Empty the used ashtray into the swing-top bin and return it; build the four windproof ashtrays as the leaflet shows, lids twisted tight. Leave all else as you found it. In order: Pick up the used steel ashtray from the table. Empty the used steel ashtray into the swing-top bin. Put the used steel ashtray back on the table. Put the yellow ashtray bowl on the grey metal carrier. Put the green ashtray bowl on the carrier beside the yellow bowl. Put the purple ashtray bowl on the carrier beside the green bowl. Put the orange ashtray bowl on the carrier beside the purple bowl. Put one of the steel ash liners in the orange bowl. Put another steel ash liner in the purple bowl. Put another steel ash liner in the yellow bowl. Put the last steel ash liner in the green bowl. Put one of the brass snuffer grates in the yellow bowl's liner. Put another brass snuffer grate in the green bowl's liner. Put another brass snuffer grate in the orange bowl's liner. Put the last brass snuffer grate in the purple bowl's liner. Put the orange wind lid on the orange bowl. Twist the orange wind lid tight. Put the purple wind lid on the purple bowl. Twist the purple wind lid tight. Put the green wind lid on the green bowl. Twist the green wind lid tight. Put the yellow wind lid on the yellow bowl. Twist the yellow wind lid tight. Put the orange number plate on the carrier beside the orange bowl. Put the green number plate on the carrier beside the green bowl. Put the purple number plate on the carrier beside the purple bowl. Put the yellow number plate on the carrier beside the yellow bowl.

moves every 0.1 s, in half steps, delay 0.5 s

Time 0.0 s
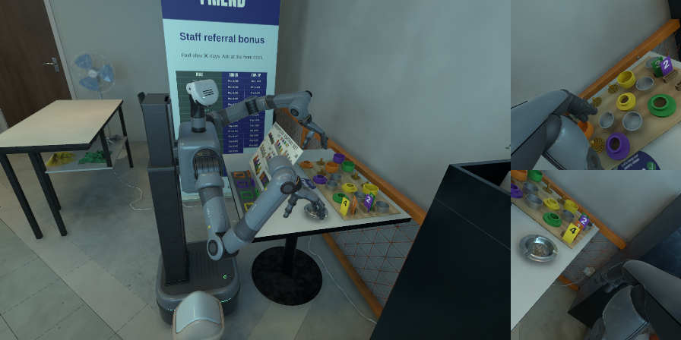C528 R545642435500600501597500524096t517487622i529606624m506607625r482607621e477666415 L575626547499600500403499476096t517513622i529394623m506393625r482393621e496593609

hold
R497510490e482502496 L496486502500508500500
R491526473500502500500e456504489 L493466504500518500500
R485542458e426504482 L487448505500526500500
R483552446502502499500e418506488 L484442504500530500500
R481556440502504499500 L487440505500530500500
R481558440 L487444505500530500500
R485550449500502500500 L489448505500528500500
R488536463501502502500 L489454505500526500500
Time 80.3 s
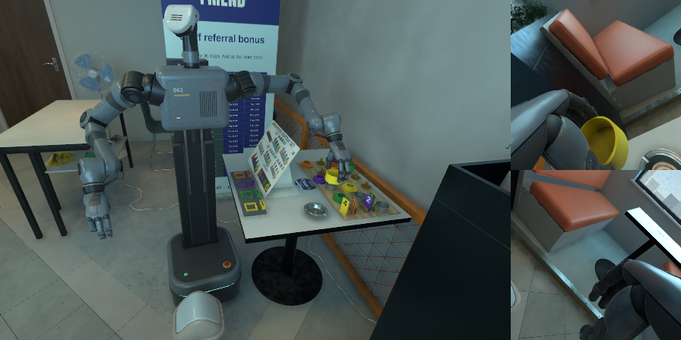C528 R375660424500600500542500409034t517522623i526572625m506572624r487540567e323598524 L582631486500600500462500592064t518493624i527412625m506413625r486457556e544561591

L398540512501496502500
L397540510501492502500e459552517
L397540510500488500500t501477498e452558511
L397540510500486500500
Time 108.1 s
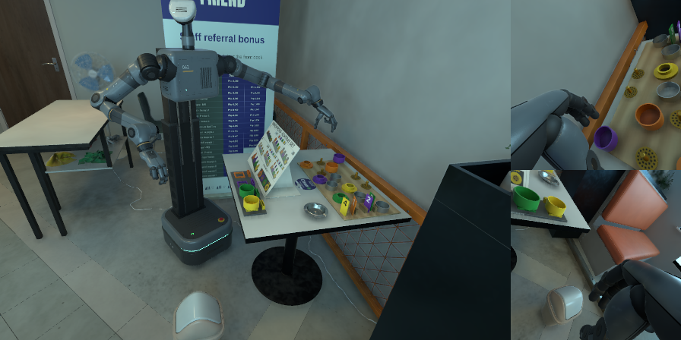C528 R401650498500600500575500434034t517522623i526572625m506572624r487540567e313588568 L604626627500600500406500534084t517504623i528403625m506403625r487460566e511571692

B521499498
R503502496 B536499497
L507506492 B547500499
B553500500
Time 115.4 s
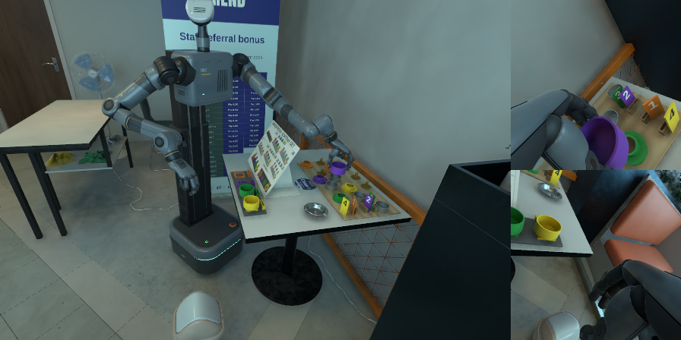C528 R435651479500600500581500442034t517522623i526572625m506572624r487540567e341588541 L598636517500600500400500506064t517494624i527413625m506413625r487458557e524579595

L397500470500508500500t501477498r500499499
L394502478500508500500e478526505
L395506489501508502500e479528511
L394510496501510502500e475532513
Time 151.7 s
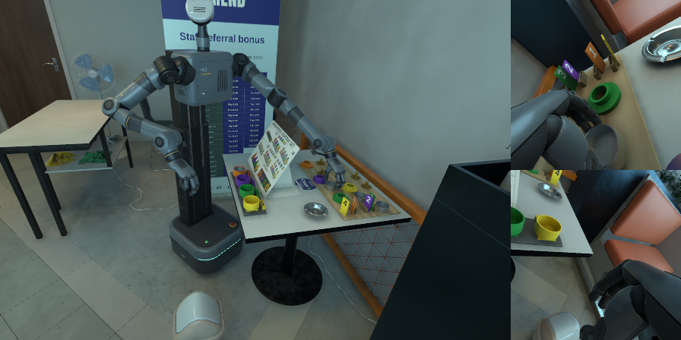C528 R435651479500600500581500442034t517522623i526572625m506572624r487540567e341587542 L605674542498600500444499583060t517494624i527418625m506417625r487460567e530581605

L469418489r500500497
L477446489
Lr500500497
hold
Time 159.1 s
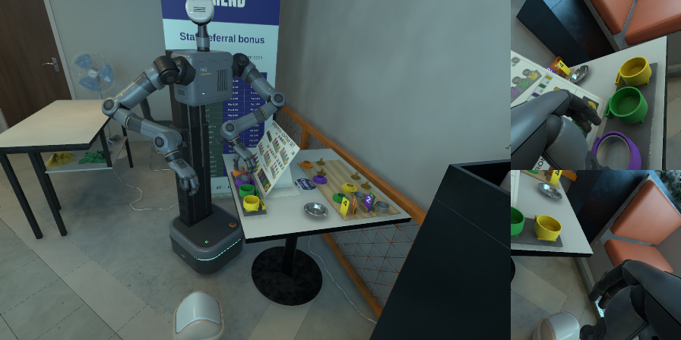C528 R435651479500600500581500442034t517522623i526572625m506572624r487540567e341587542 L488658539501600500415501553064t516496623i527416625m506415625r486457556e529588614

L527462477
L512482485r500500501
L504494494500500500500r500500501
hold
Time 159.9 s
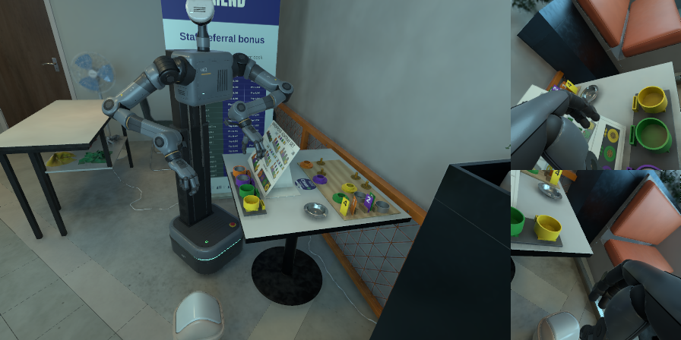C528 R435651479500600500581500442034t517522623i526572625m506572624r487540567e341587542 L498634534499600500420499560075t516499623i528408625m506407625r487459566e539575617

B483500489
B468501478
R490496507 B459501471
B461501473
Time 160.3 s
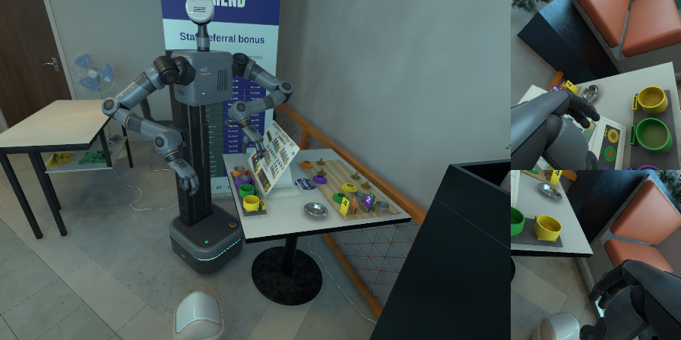C528 R435650479500600500581500442034t517522623i526572625m506572624r487540567e341587542 L498634534499600500420499560075t516499623i528408625m506407625r487460567e539574617

L495498503 B471501482
R509502495 B488500491
B502500492
B509500482
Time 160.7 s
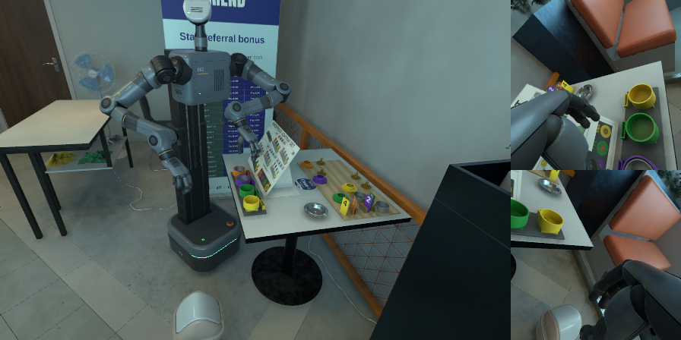C528 R423651484499600500579501438034t517522623i526572625m506572624r487540567e334587548 L489635537499600500423499563075t516499623i528408625m506407625r487460567e534574618

L504502495 B513500464
R492500502 B516499448
R490498503 L492496502500502500500 B519499437
L496500497 B521499431
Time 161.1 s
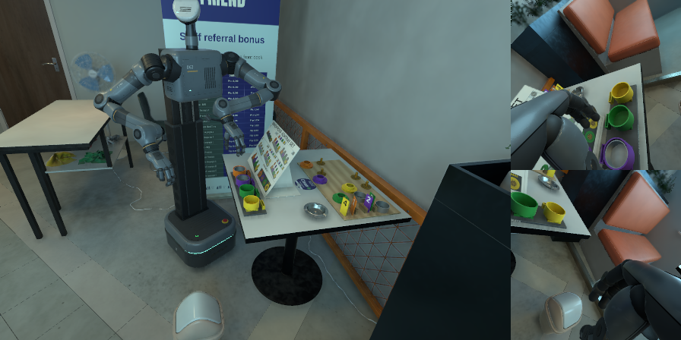C528 R407650493501600499575499434034t517522623i526572625m506572624r487540567e320587563 L475633542500600500426500567075t516499623i528408625m506407625r487460567e525575619

B523498429
B524498426
B524498428
R496500502 B522499433
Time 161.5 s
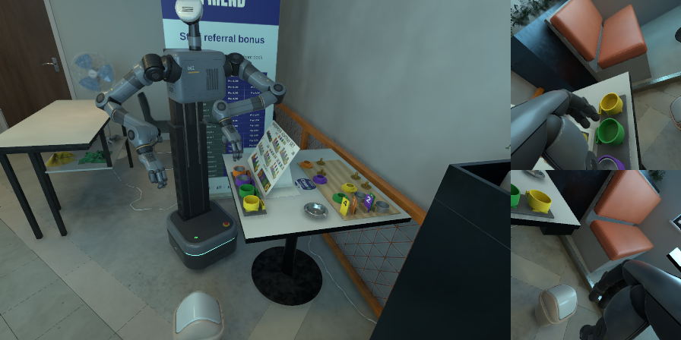C528 R397650489500600500567500426034t517522623i526572625m506572624r487540567e319587567 L471634529499600500434500575075t516499623i528408625m506407625r487460567e528574605

B520499440
B516499450
B512499462
R503500501 B508500477
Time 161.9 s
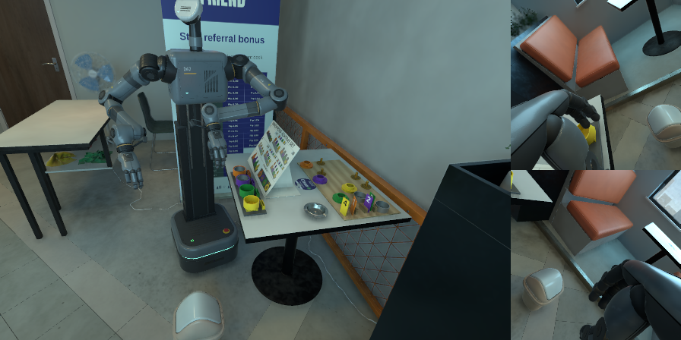C528 R375650486500600500550500413034t517522623i526572625m506572624r487540567e315587580 L456634510499600501453499588075t516499623i528408625m506407625r487460567e527574573

L502498504
R503498501 L504498503 B507500500
B518500501
R503500496 B531500500
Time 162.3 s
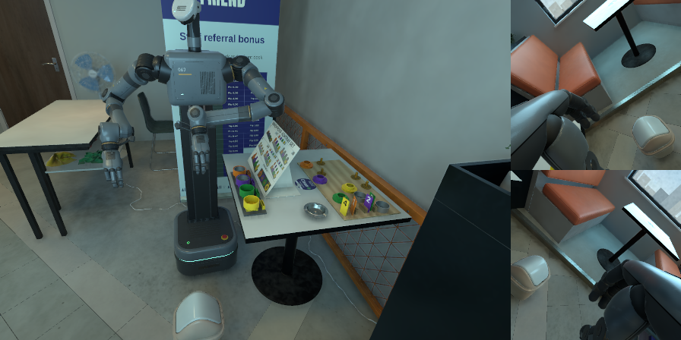C528 R357651488500600500534500406034t517522623i526572625m506572624r487540567e314587592 L440634497499600501468499595075t516499623i528408625m506407625r487460567e521574545

B543500499
B552500498
B559500497
B563499497
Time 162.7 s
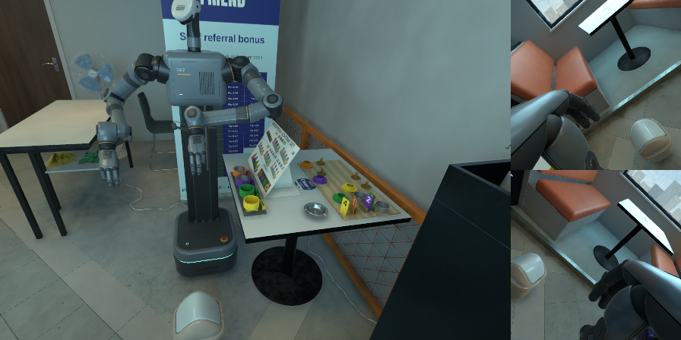C528 R354650488500600500531500405034t517522623i526572625m506572624r487540567e315587593 L438634495499600501471499596075t516499623i528408625m506407625r487460567e520574538

B564499497
B561500498
B556500500
B549500499
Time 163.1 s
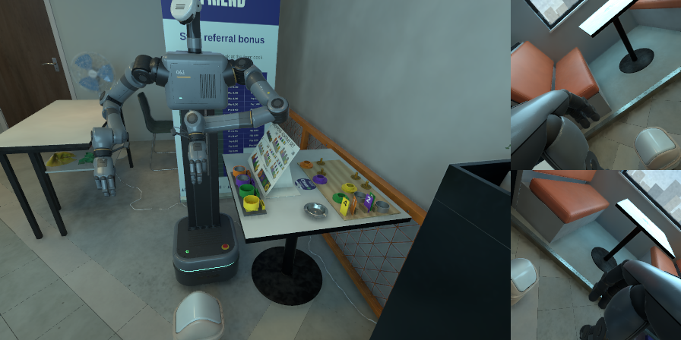C528 R358650471500600500531500405034t517522623i526572625m506572624r487540567e319587576 L442634478499600501471499596075t516499623i528408625m506407625r487460567e524574521

B540500499
B528500499
B515500499
hold
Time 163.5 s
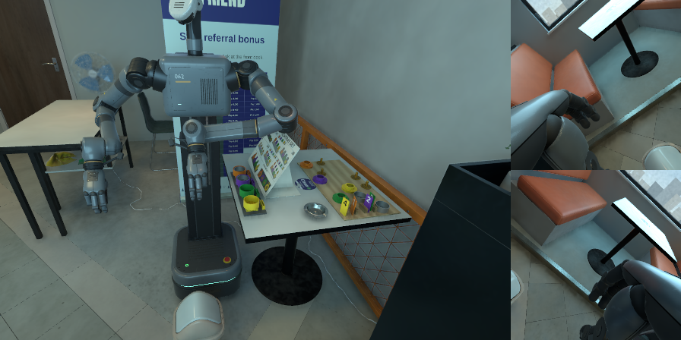C528 R364651442500600500531500405034t517522623i526572625m506572624r487540567e325587551 L448634448499600501472499596075t516499623i528408625m506407625r487460567e529574494

hold
hold
hold
hold
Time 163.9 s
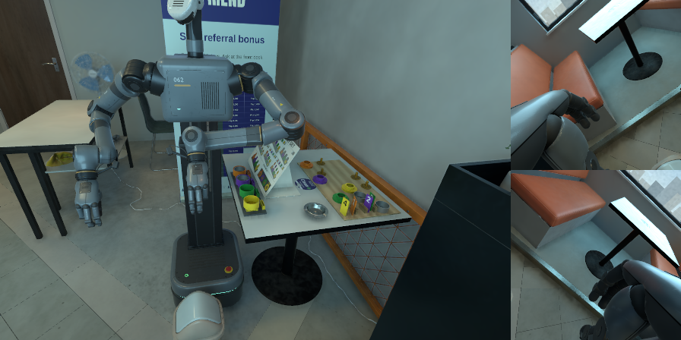C528 R367651426500600500530500405034t517522623i526572625m506572624r487540567e329587533 L451634432499600501472499596075t516499623i528408625m506407625r487460567e533574476

hold
Le497530517
Le496560536
Le490572546
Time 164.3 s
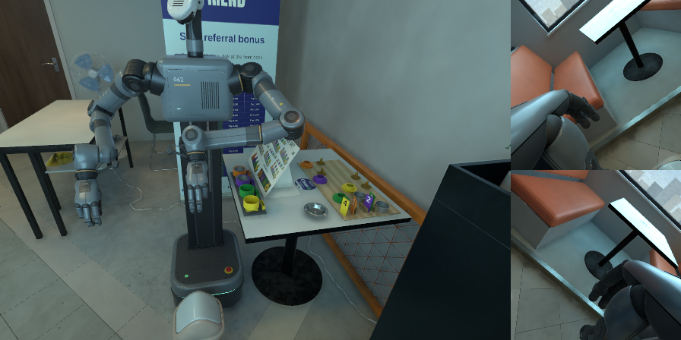C528 R367650427500600500530500405034t517522623i526572625m506572624r487540567e329587533 L451633433499600500472499596075t516499623i528408625m506407625r487460567e533574475

Le486570548
Le480566548
Le476562550
Le470560551
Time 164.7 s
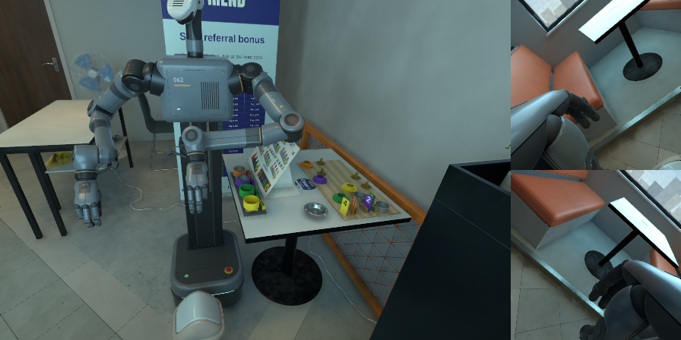C528 R367651427500600500530500405034t517522623i526572625m506572624r487540567e329587533 L451634433499600501473499596075t516499623i528408625m506407625r487460567e533577476

Le472550546
hold
L502500499
hold
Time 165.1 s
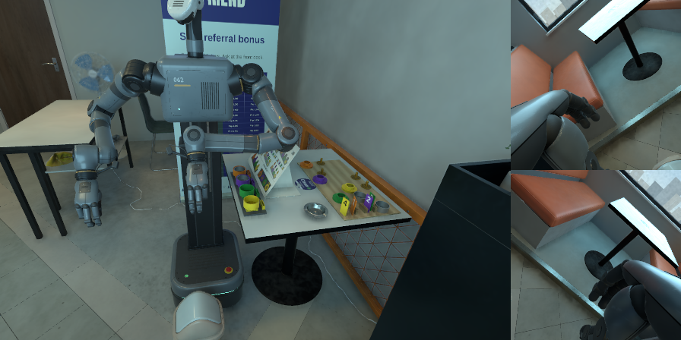C528 R367650427500600500530500405034t517522623i526572625m506572624r487540567e329587533 L451634433499600501473499596075t516499623i528408625m506407625r487460567e530592486

hold
hold
L521482496
L542466490
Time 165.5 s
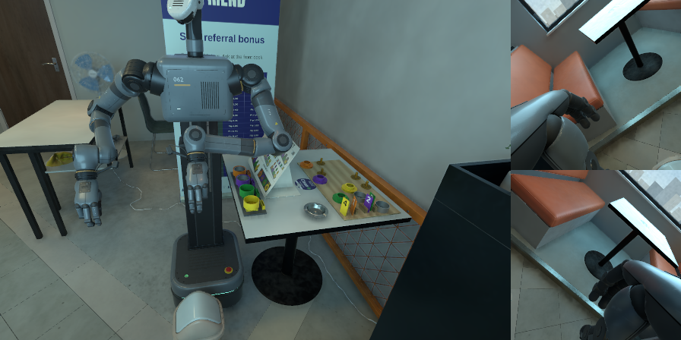C528 R367650427500600500530500405034t517522623i526572625m506572624r487540567e329587533 L451634433499600501473499596075t516499623i528408625m506407625r487460567e525601495

L564458485500502500500
L580456486
L593458488500502500500
L598462490
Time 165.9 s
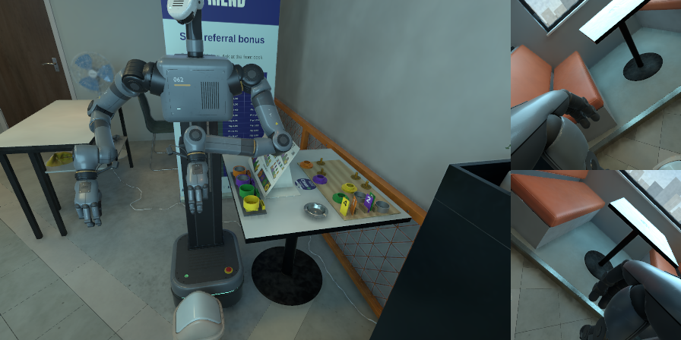C528 R367651427500600500530500405034t517522623i526572625m506572624r487540567e329587533 L451634433499600501473499596075t516499623i528408625m506407625r487460567e525601495

L603468495e567460547
L603472499
L605476503
L606480509500498500500
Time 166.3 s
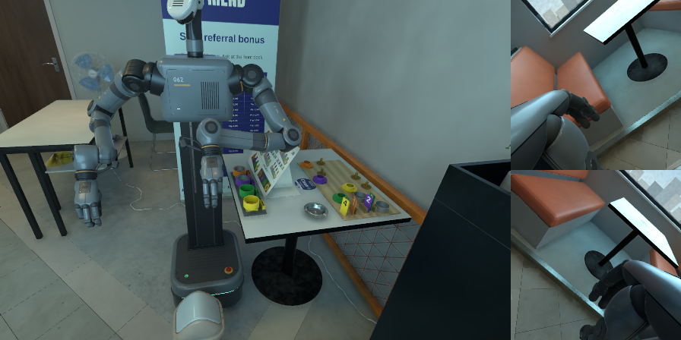C528 R367651427500600500530500405034t517522623i526572625m506572624r487540567e329587533 L466624429499600501474499596075t516499623i528408625m506407625r487460567e534597498

L606484513499496498500
L606488518499496498500e543440575
L603492521500496500500
L604496523500494500500
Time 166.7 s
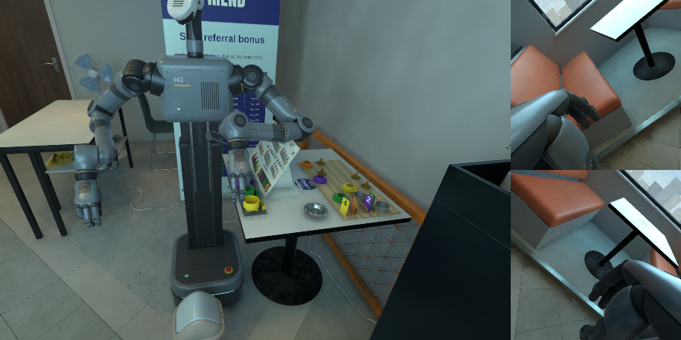C528 R367651427500600500530500405034t517522623i526572625m506572624r487540567e329587533 L486618428499600501474499597075t516499623i528408625m506407625r487460567e548589509

L604500528502494499500
L603500530502494499500
L602502533499494498500
L601504536499492498500
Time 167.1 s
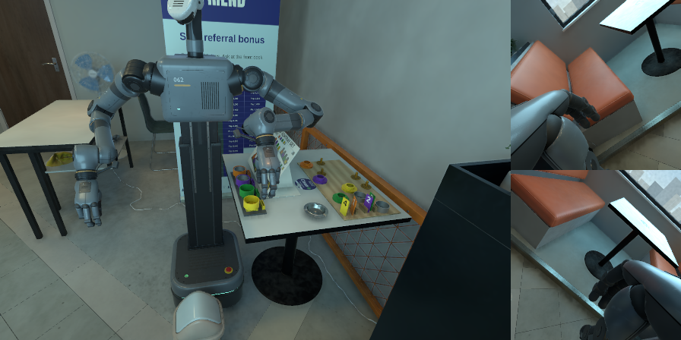C528 R367650427500600500530500405034t517522623i526572625m506572624r487540567e329587533 L512614431499600500472500596075t516499623i528408625m506407625r487460567e559578525

L601506538500492500500
L600506541500492500500
L599508544501492497500
L599508544501492497500
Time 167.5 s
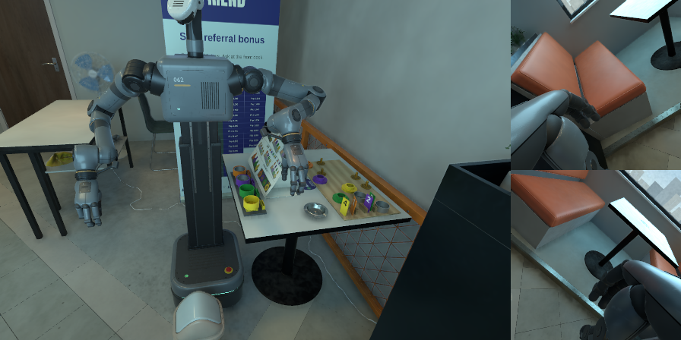C528 R367650427500600500530500405034t517522623i526572625m506572624r487540567e329587533 L531614436499600501468499595075t516499623i528408625m506407625r487460567e564564542

L597508545500492500500
L596510547500492500500e483496538
L596512547500492500500
L596512547502492499500
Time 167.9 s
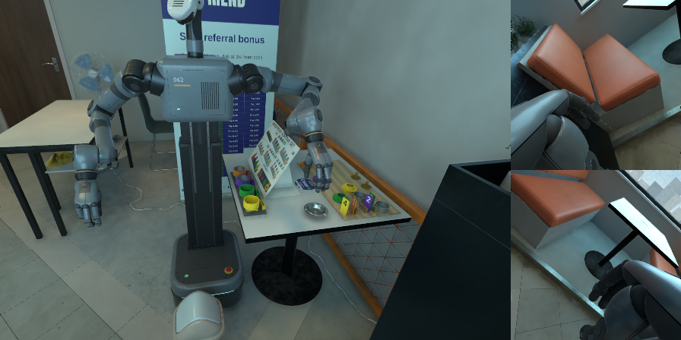C528 R367650427500600500530500405034t517522623i526572625m506572624r487540567e329587533 L556615446499600500463499593075t516499623i528408625m506407625r487460567e562557556

L595512550502490499500
L594512551499490498500
L594512551499492498500
L594512551502492499500e501490502
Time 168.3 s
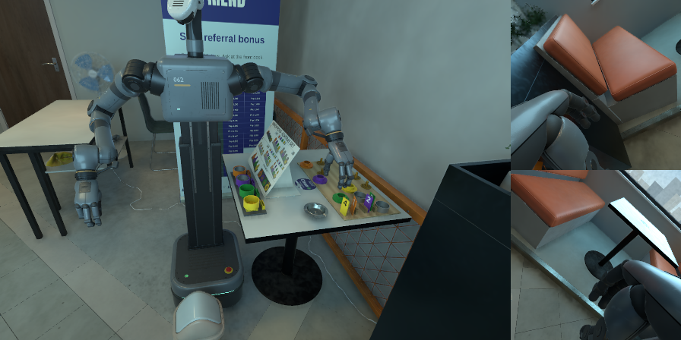C528 R367650427500600500530500405034t517522623i526572625m506572624r487540567e329587533 L574617454499600500458499591075t516499623i528408625m506407625r487460567e558557566

L594514551502490499500
L593514549500490500500
L592516552500492500500
L590516553499492498500
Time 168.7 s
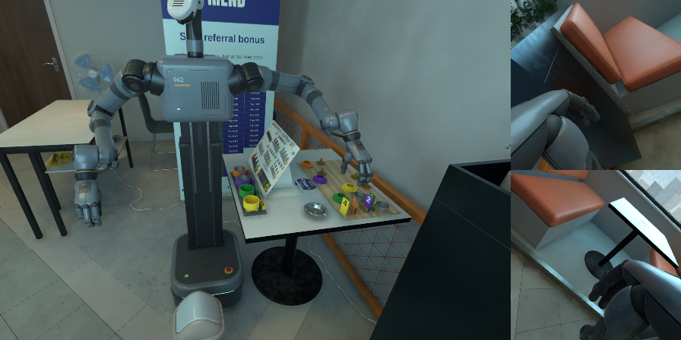C528 R367651427500600500530500405034t517522623i526572625m506572624r487540567e329587533 L598620466499600500452500588075t516499623i528408625m506407625r487460567e556557571

L590520553499490498500
L590522553500490500500
L590526553502492499500
L589532551502492499500
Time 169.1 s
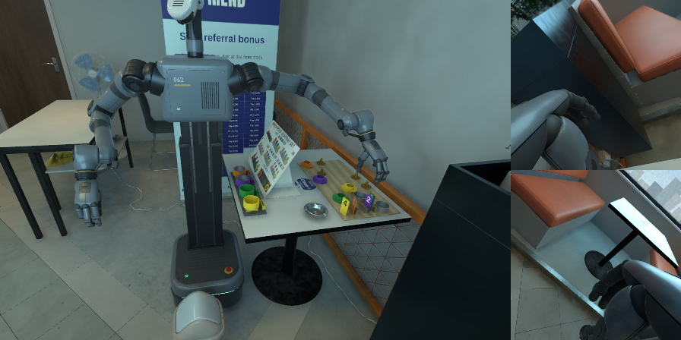C528 R367650427500600500530500405034t517522623i526572625m506572624r487540567e329587533 L616623476499600500447499584075t516499623i528408625m506407625r487460567e556557570

L582544546499492498500
L569552539499492498500
L545554526
L523548515
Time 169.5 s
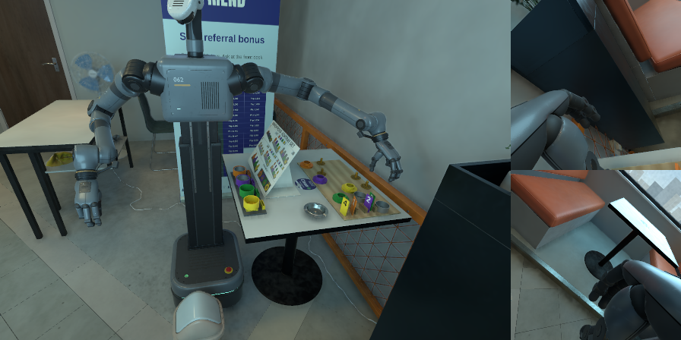C528 R367650427500600500530500405034t517522623i526572625m506572624r487540567e329587533 L638627489499600500441499580075t516499623i528408625m506407625r487460567e558559566

L508530507502498499500
hold
hold
hold
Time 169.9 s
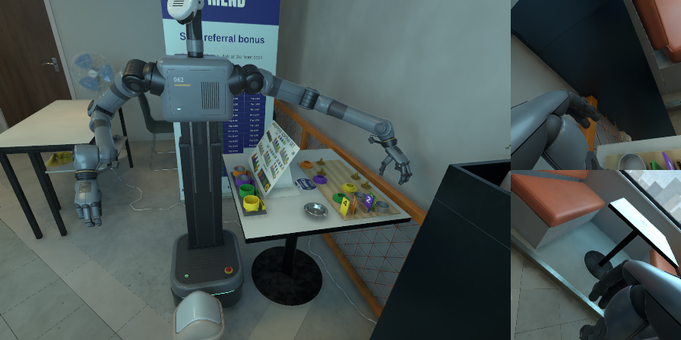C528 R367650427500600500530500405034t517522623i526572625m506572624r487540567e329587533 L654637498499600499436500577075t516499623i528408625m506407625r487460567e561567553

hold
hold
Le504490503
Le506478504
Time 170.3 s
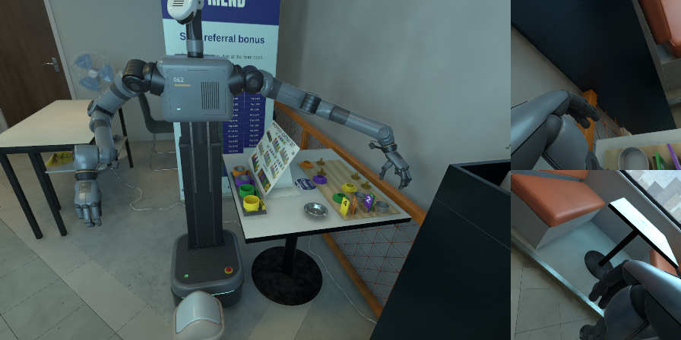C528 R367651427500600500530500405034t517522623i526572625m506572624r487540567e329587533 L656643499499600500436499577075t516499623i528408625m506407625r487460567e561571545

Le509474500
Le508474498
Le507474496
hold
hold
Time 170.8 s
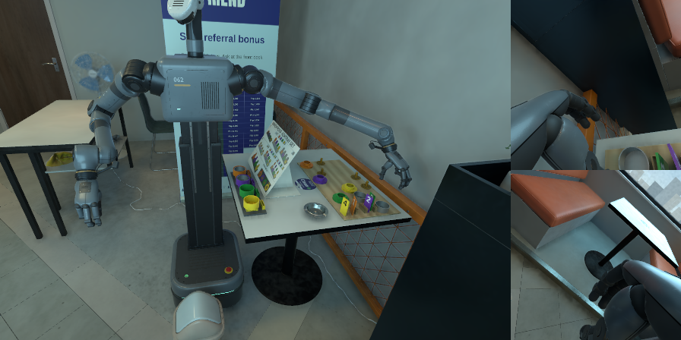C528 R367651427500600500530500405034t517522623i526572625m506572624r487540567e329587533 L656642499499600500436500577075t516499623i528408625m506407625r487460567e561570546

hold
R500504500 L500504500
R500516500e500516500 L500516500e502512499
R500532500e500534500 L499532498e503526501
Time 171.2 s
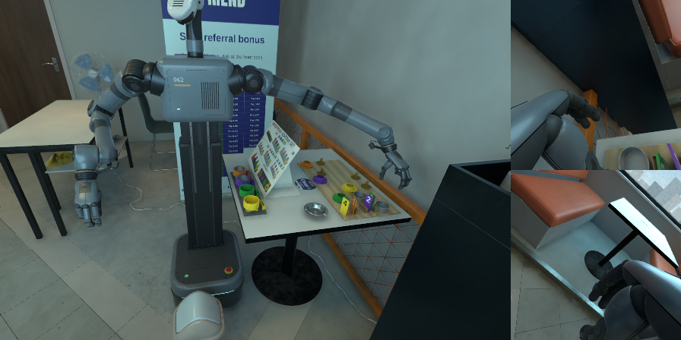C528 R367650427500600500530500405034t517522623i526572625m506572624r487540567e329587533 L656642499499600500436499577075t516499623i528408625m506407625r487460567e563565545

R500544500e500544500 L501544497e500542500
R500552500e502548499 L502552499e499552494
R500554500e502548499 L500554500e499552494
R500548500e502546499 L500548500e499548498
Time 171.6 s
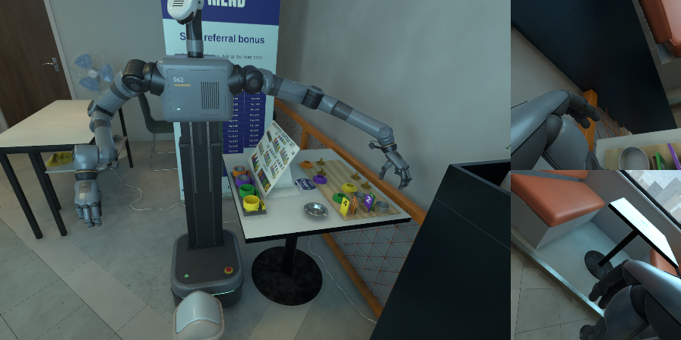C528 R367651427500600500530500405034t517522623i526572625m506572624r487540567e329588533 L656642500499600500436500577075t516499623i528408625m506407625r487460567e563564545

R500542500e500544500 L500542500e499544503
R500544500e500544500 L500544500e499544503
R500544500e500544500 L500544500e501544502
R500536500e498542501 L500536500e501538506
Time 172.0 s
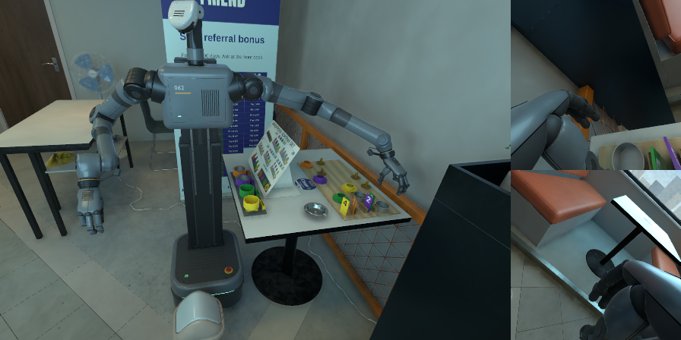C528 R367659427500600500530500405034t517522623i526572625m506572624r487540567e329596533 L656650499499600500436500576075t516499623i528408625m506407625r487460567e563573544

R500522500e496530502 L500522500e500524509
hold
hold
hold
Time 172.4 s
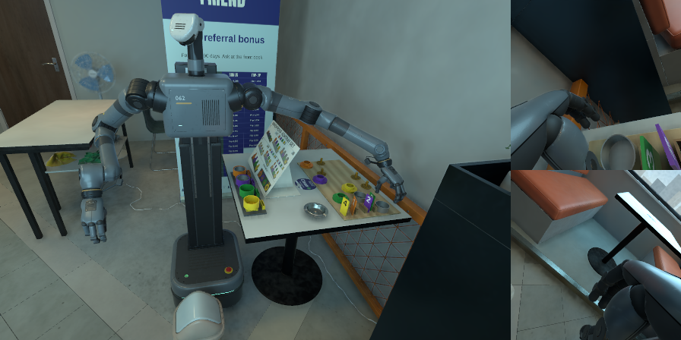C528 R367670427500600500530500405034t517522623i526572625m506572624r487540567e329606533 L656662499499600500436500577075t516499623i528408625m506407625r487460567e563583544

hold
hold
L498512501
L496524500
